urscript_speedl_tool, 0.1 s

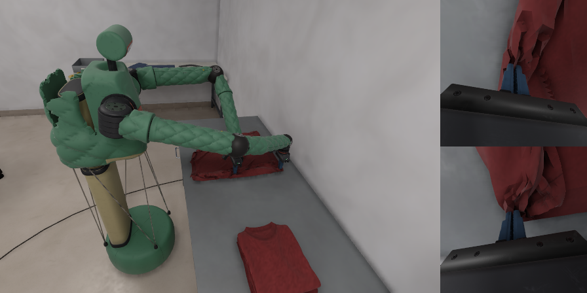R 469 980 1158, 5 100 -4, -21 5 98, 3. L 150 972 1082, 2 100 -7, -22 7 97, 4. Base. Camera 1814, 3 58 81, 100 -5 0

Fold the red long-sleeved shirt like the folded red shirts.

speedl(in_tool([-0.010, 0.023, -0.023, 0.35, -0.25, 0.00]), a=5) # right
rq_move(250) # right
speedl(in_tool([0.000, 0.033, -0.037, 0.43, 0.04, 0.01]), a=5) # left
rq_move(249) # left
set_base([0.000, 0.000, 0.00])
